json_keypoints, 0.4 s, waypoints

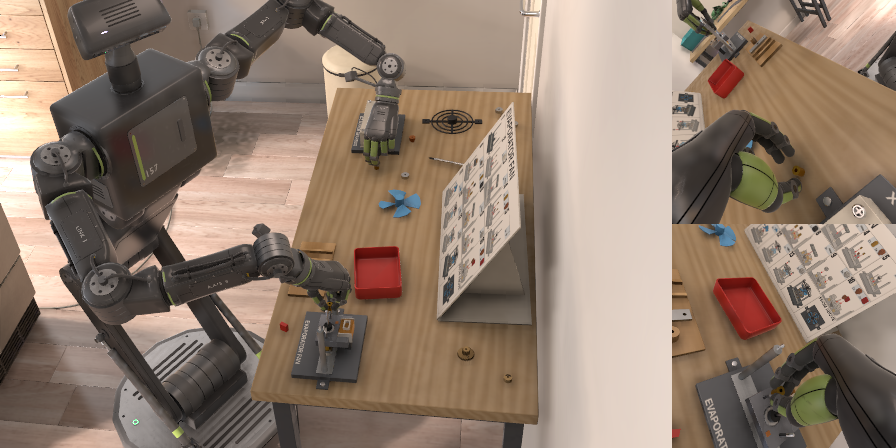R 552 -24 963, 0 0 -100, 38 92 0, 2, tips 15 38 124, 24 55 126, 6 54 125, -10 43 56, -22 42 51. L 285 487 898, 0 0 -100, -34 94 0, 25, tips 15 -27 125, 24 -67 125, 6 -66 125, -10 -40 66, -22 -39 59. Base. Camera 1368 -888 2193, -51 56 -65, 78 62 -7
{"right": {"points": [552.0, -24.3, 1083.3, 547.4, -34.7, 963.4, 555.9, -14.2, 963.3], "thumb": [15.5, 37.5, 124.3], "index": [23.8, 55.1, 125.7], "middle": [6.0, 54.3, 125.2], "ring": [-9.9, 43.0, 55.9], "little": [-22.2, 42.0, 51.2]}, "left": {"points": [284.6, 487.2, 1018.4, 277.1, 507.8, 898.3, 292.3, 465.7, 898.4], "thumb": [15.1, -26.8, 124.6], "index": [23.6, -66.6, 125.2], "middle": [6.2, -66.5, 125.5], "ring": [-10.0, -40.1, 66.0], "little": [-21.7, -39.2, 59.4]}, "base": [0.0, 0.0, 0.000]}

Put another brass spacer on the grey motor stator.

{"right": {"points": [551.5, -24.8, 1079.8, 547.4, -34.1, 959.8, 555.1, -15.6, 959.7], "thumb": [16.2, 47.1, 121.7], "index": [22.2, 49.7, 123.7], "middle": [6.0, 49.6, 123.1], "ring": [-10.0, 43.2, 55.6], "little": [-21.5, 41.2, 52.1]}, "left": {"points": [284.5, 486.9, 1018.5, 277.1, 507.4, 898.5, 292.2, 465.7, 898.6], "thumb": [15.3, -26.7, 124.4], "index": [23.7, -66.7, 125.6], "middle": [6.2, -66.5, 125.6], "ring": [-10.0, -40.2, 66.3], "little": [-21.3, -39.2, 59.8]}, "base": [0.2, -0.1, 0.000]}
